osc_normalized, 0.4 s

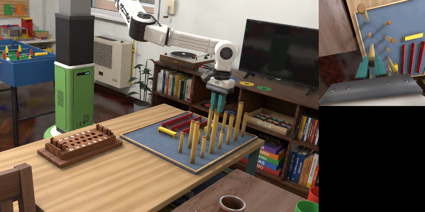R 955 -85 207, 0 0 -100, -100 0 0, 19. Base. Camera 1621 -1225 658, -61 72 -33, 74 66 8

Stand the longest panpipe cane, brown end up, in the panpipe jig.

[0.003, 0.001, 0.137, 0.000, 0.000, 0.000, 1.00, 0.000, 0.000, 0.000]
